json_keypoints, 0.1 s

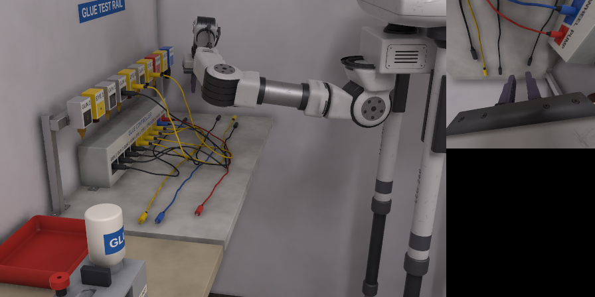R 677 -405 138, 13 -36 -92, 98 19 6, 21. Base. Camera 588 1285 573, 1 -93 -36, -100 0 -1
{"arm": {"points": [661.7, -361.5, 248.5, 657.1, -408.6, 136.3, 697.6, -400.8, 138.9]}, "base": [0.0, 0.0, 0.000]}

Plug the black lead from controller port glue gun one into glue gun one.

{"arm": {"points": [689.3, -386.4, 199.4, 676.5, -432.9, 87.6, 717.7, -434.0, 91.0]}, "base": [0.1, 0.0, 0.000]}
